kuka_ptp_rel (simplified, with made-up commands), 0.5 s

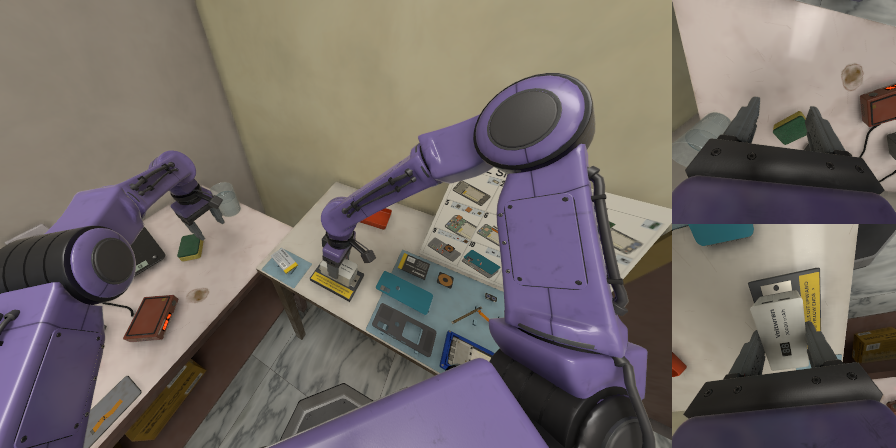R joints 135 15 27 112 -36 -47 21, 453 -140 60, 0 0 -100, -67 74 0, 55. L joints 109 -3 3 37 22 -84 71, 680 206 106, 0 0 -100, -68 74 0, 65. Torso joints 714. Base. Head -18 48. Camera 126 -24 628, 64 -21 -74, -31 -95 0

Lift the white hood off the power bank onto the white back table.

R: PTP_REL {A1 3.83, A2 1.75, A3 1.11, A4 0.56, A5 3.71, A6 -4.58, A7 -0.57}
R: GRIP(46.0)
L: PTP_REL {A1 -0.66, A2 -0.01, A3 0.05, A4 -1.05, A5 0.13, A6 -0.59, A7 0.24}
